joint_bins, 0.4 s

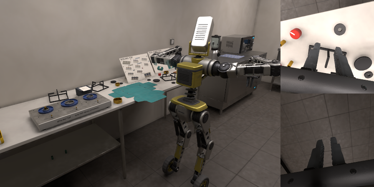R joints 129 76 -123 128 -80 88 -131, 331 -300 160, 1 1 -100, 0 100 1, 16. L joints 23 84 -10 107 88 -104 84, 354 452 161, 0 1 -100, -91 41 0, 30. Torso joints 431. Base. Camera -1270 -850 702, 59 71 -37, 76 -65 -3

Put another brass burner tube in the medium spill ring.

128 128 128 128 128 128 128 36 129 127 128 128 128 127 128 70 128 156 128 128
